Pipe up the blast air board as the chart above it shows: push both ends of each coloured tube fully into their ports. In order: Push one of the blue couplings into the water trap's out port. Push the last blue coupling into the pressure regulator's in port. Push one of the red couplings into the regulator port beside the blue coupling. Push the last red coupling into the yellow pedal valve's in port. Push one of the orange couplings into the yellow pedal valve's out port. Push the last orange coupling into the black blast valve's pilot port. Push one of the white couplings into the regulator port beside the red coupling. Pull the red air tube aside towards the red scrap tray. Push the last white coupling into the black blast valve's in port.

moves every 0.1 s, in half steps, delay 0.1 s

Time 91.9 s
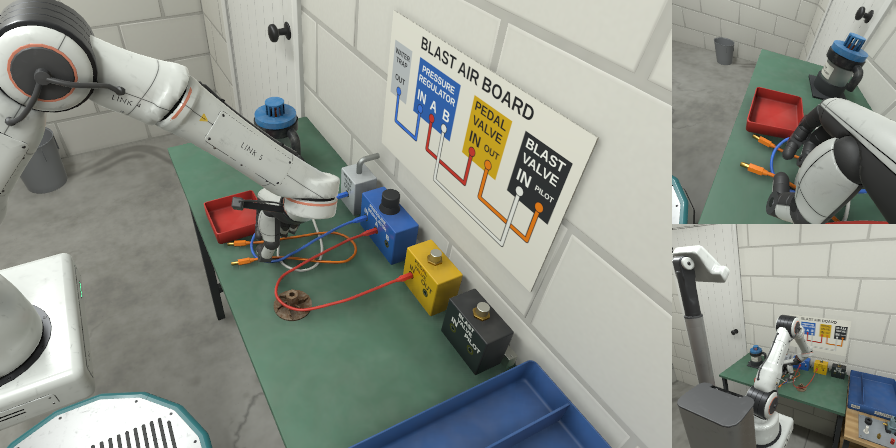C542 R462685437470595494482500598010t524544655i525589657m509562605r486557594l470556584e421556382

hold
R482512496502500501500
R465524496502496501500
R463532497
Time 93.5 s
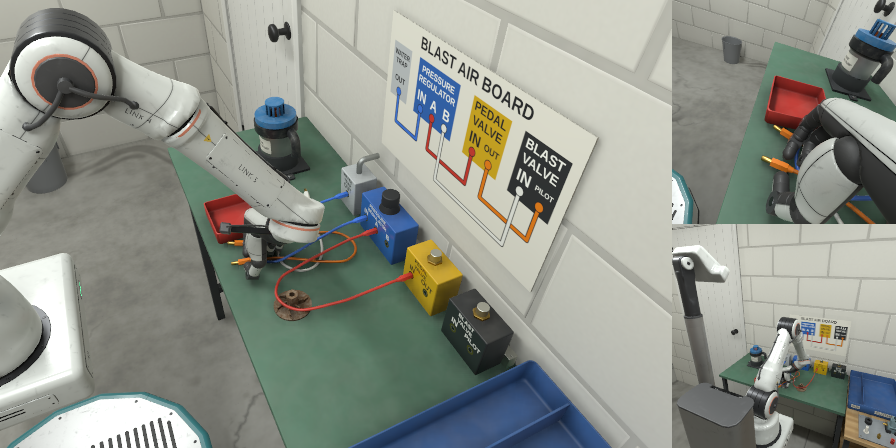C542 R454698436470595494479499598008t525545654i525588656m509562605r486557594l470556584e425559384

Rt499503500i500495500
Rt499502500i500495500
Rt499502500i500495500
Rt500503500i501495500
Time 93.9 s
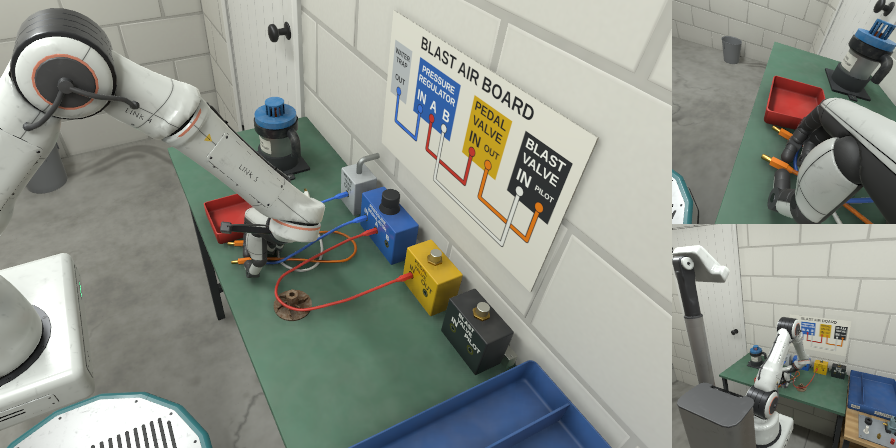C542 R454698436470595494479500598002t524549654i526583657m509562605r486557594l470556584e425559384

Rt500499500i500499500
R499500497t500503499i500496498m500500499r500500499l500500499
R499496497t501507497i501493496m500499495r500500496l500500496
R499488497t501509497i502491496l501501496
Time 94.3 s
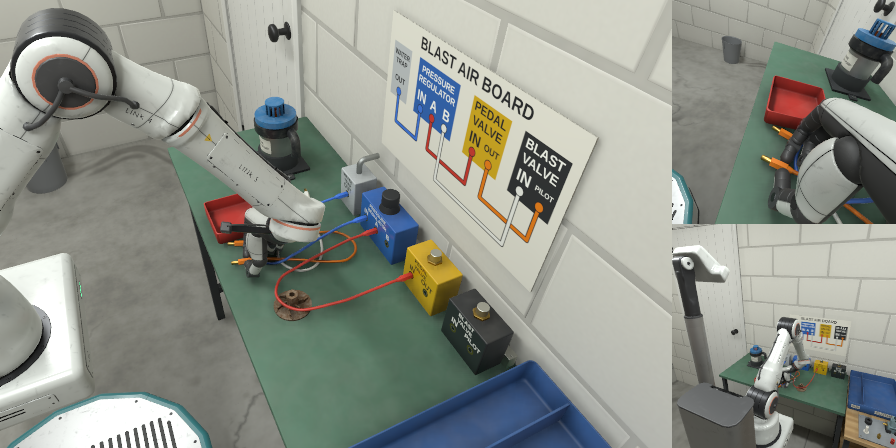C542 R454698436469595494479500598000t524550654i526580656m509562604r486557593l470556583e425559384

R499480497t501507497i501493497m500500495r500500496l501501496
R498478499m500500495r500500496l501501497
R498474499t500503499i500497499r500500496l500501497
R498472499m500500496r500501496l500501497
